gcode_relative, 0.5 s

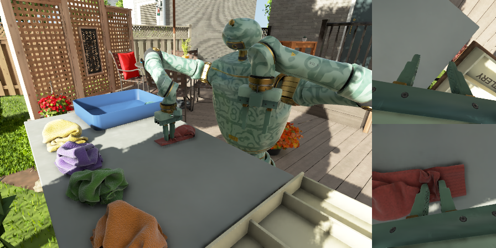R 511 -72 818, -1 -1 -100, 100 1 -1, 19. L 443 288 972, 0 0 -100, -35 94 0, 50. Base. Camera 975 620 1232, -58 -72 -39, -78 62 1

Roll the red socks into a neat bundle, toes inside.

T1 G91 G1 X6.4 Y-0.1 Z0.0 A0.1 B-0.1 C0.1 S2.2
